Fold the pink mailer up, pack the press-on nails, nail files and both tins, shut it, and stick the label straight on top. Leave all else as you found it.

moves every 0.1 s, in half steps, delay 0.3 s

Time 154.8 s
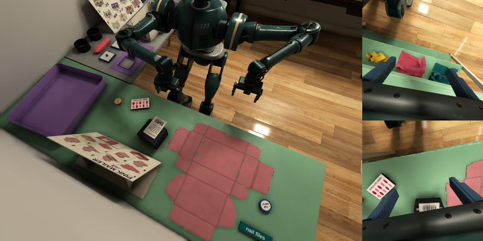C562 R475695392500600500592500460110e424649446 L576703394501600500592499462110e638640436

hold
B500501500
B501503499
B501506498
B502510498
B502513498
B503516497
B504519496
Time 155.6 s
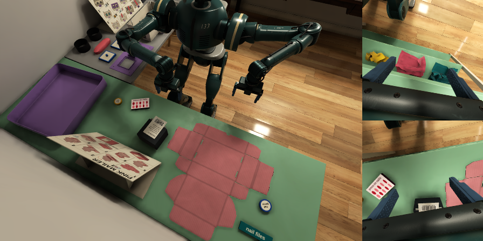C562 R476695392500600500592500460110e424649445 L577703393501600500592499461110e639640435

B505522495
B505524494
B505527494
B505529494
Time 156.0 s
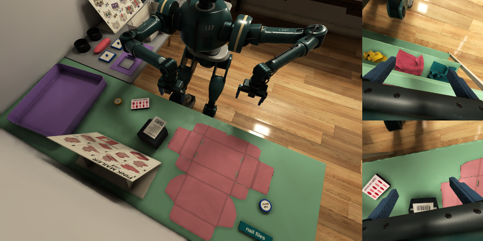C562 R480694388500600500591500459110e430649442 L582703389501600500592499460110e644640430

B506531493
B506533493
B507535493
B507536492
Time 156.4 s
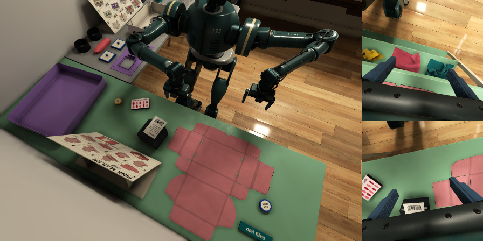C562 R488695382500600500591500458110e439649437 L590703381501600500591499459110e652640421

B507537491
B507537492
B508538492
B508539492
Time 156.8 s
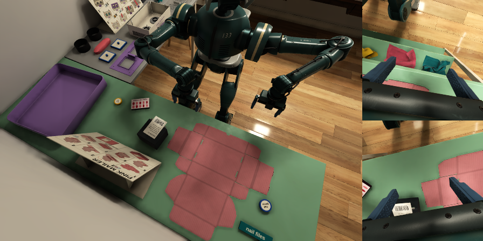C562 R498694374500600500590500456110e450649430 L600703371501600500590499457110e663640410

B508539491
B508539491
B507538492
B507538492
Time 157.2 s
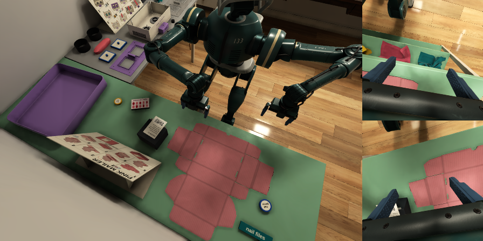C562 R509695365500600500588500453110e462649422 L610703359501600500589499454110e675640396

B507537492
B507535492
B507533493
B507532493
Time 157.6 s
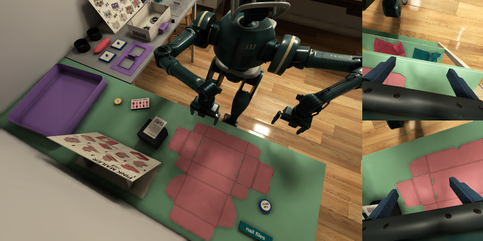C562 R520694356500600500587500451110e474649414 L621703347501600500588499452110e686640383

B506530493
B505528494
B505525495
B504523495
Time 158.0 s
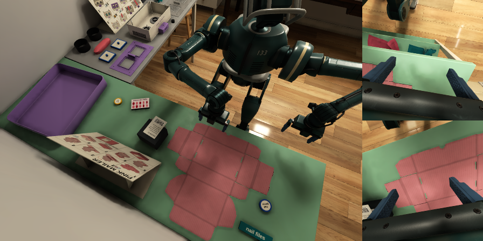C562 R529695347500600500586500449110e485649407 L630703337501600500587499450110e696640370

B504520495
B503517496
B503514497
B502511498
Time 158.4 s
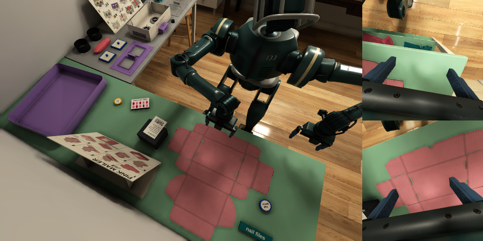C562 R536695341500600500585500448110e493649401 L637704328501600500586499449110e704640361

B502508498
B501505499
hold
hold
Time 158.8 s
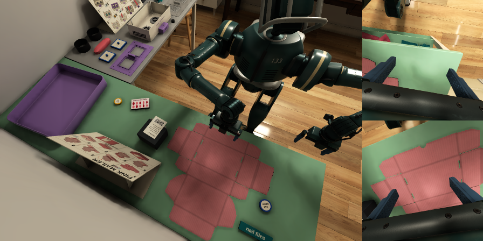C562 R540695337500600500585500447110e497649397 L641704323501600500585499448110e708640355

hold
hold
R501500502500502500500 L500500500500500500460
R503504510500514500500 L500500500500500500460
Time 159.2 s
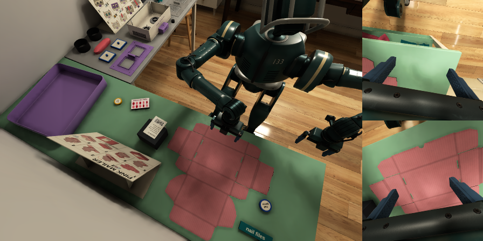C562 R541694336500600500585500447110e498649397 L641703322501600500585499448110e708640354

R505510517500530500500 L500500500500500500460
R509518531500552500500 L500500500500500500460
R512522540500570500460 L500500500500500500460
R514524546500578500460 L500500500500500500460
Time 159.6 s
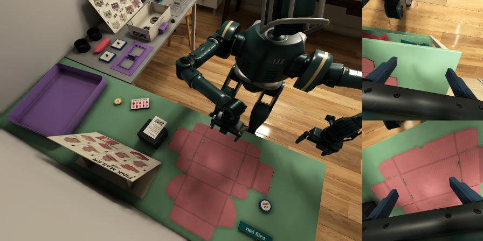C562 R541695337500600500582500443110e498649397 L641703322501600500585499448100e708640354

R514526546502580499460 L500500500500500500460
R514526546502582499460 L500500500500500500460
R514526548500582500460 L500500500500500500460
R514526548500580500460 L500500500500500500460
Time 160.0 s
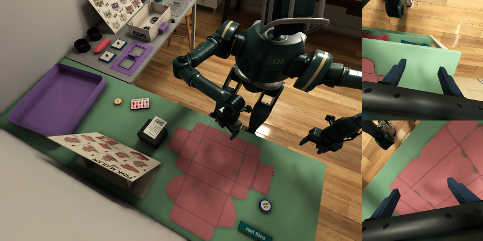C562 R544699345499600499547500412098e494651400 L641703322501600500585499448064e708640354

R513524544502576499460 L500500500500500500463
R510518535502562499460
R507512523500542500460
R503506512500520500460
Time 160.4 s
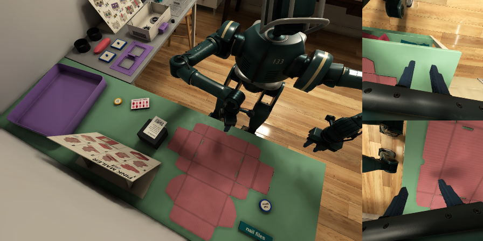C562 R547705355500600500487500401062e490653404 L641703322501600500585499448028e708640354

R501502504500506500465
R500500500
hold
hold
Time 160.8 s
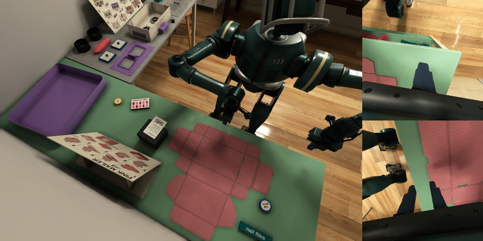C562 R549708361500600500455500410026e489654405 L641703322501600500585499448000e708640354

hold
L499500496498500501500
L495502489495498504500
L490504480492496507500
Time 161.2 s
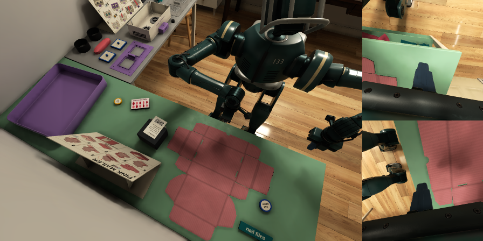C562 R549708361500600500455500411000e489654406 L641703322501600500585499448000e708640354

L485506469487496512500e504522499
L479506456482496516500e506530498
L469504446479494519500e505534494
L463502438475494522500e504538493
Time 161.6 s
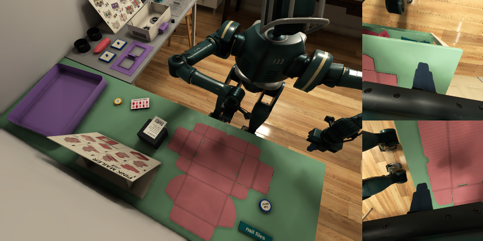C562 R549708361500600500455500411000e489654406 L640704320498600496586500449000e709641354

L456498430470494526500e504544493
L448492424465494529500e498548488
L437484421464496534500e494550485
L426474420461500537500e489554478
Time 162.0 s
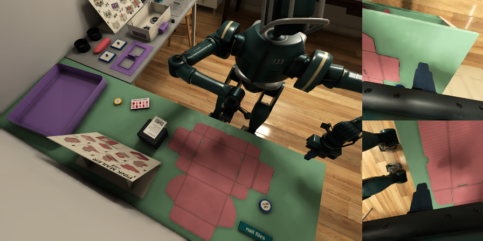C562 R549708361500600500455500411000e489654406 L634705309484597481588505452000e709649353

L416464423457504538500e479552473
L402450429455508538500e471550467
L388434439453514539500e464554463
L379422457451520540500e454550459
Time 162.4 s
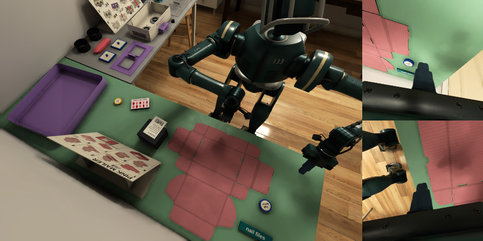C562 R549708361500600500455500411000e489654406 L621702292463582456587514452000e708661349

L371412474447526541500e448540457
L365402494444532537500e440530453
L362398514443536532500e433522451
L364402534438542525500e428518453
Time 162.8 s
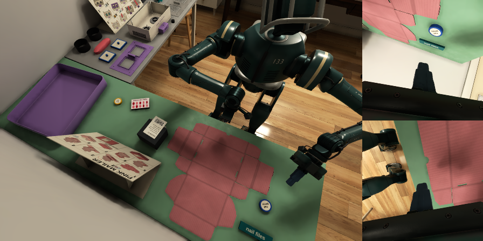C562 R549708360500600500455500411000e489654405 L598689279438549439576520438000e699672341

L368412554435546519500e424512456
L375428571431546512500e421502459
L381450585428548505500
L388476594427550494500
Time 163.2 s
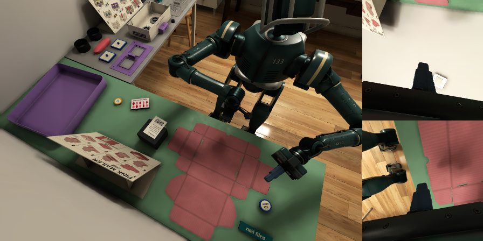C562 R549708361500600500455500411000e489654405 L569668281415506448553504415000e685678331

L399502597426548489500e420480470
L410526598426548482500e420482476
L422552590428548476500e423476481
L437570577428544469500e426464484
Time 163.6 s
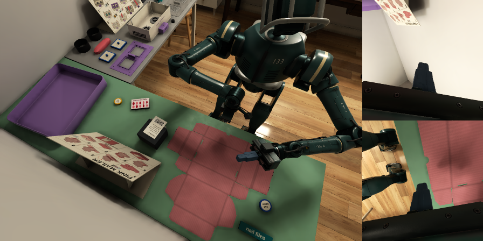C562 R549708361500600500455500411000e489654405 L543657298402484485521459411000e667676323

L452582562431540466500e432462489
L466590546435538463500e436464494
L481592527438534460500e439464497
L492586509442530459500e442466501
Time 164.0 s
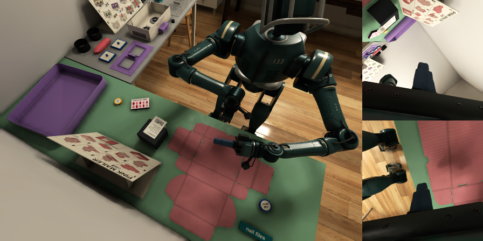C562 R549708360500600500455500411000e489654405 L525666317403503525483418446000e650671319

L502578491447524462500e451462502
L509568481451520462500e455464503
L513554473456516465500e460472506
L514542469461512468500e467474508
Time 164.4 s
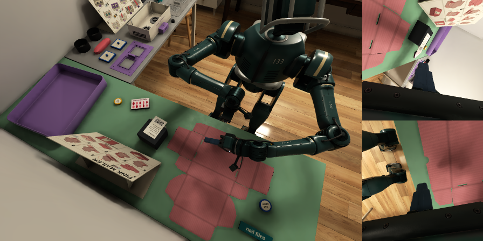C562 R549708361500600500455500411000e489654405 L520686324419544538451413496000e637664318

L516534468467510472500e469474507
L514524471474506476500e477480507
L512514476480504481500e485486506
L509508483486502488500
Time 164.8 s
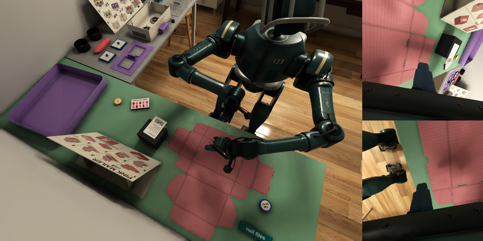C562 R549708360500600500455500411000e489654405 L522698319439574527432433530000e628657320

L505504490492502494500
hold
L500500500
hold
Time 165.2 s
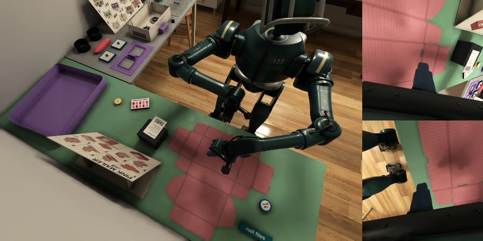C562 R549708361500600500455500411000e489654405 L525703314451586517425449542000e624654321

hold
R500540500 L500530500
R501582498 L502562499
R503602497 L504588499
R503600497 L504594499500498500500
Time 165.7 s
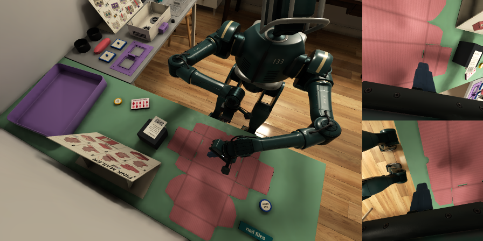C562 R549708360500600500455500411000e489654406 L525703314452586516425450543000e623654321

R502574499 L504584499
R499540498 L502564499
R500514500 L502542499
R500512500 L499526498
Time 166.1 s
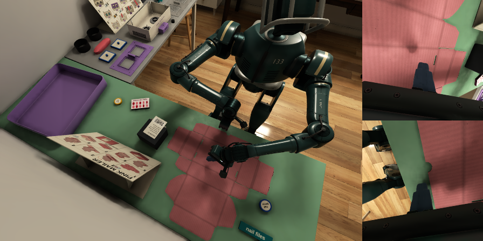C562 R549730360500600500455500411000e490665405 L526722313452586516424450542000e623662321

L499514498
hold
hold
R498510494 L499512498
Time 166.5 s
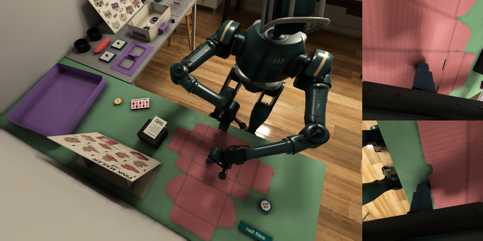C562 R549732360500600499455499411000e490667405 L526729313451586515425450542000e623667321

R497506488 L499514498
R492504481
R491500478
R493492483
R495482489
